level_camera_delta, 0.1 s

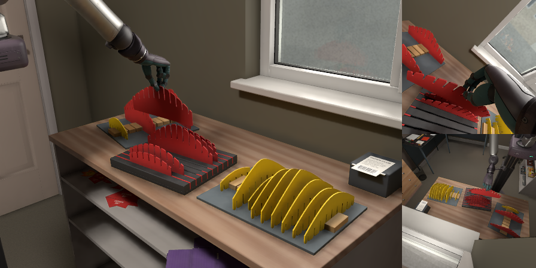R -157 369 1375, 11 99 11, 68 -16 71, 0, tips 15 40 124, 24 54 125, 6 54 125, -11 43 56, -22 42 51. Base. Camera 632, -1 37 93, 100 4 0

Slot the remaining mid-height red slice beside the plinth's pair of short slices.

R503515433500495500500t502512496i498495498m500494497r500500500l501499501 B500500500
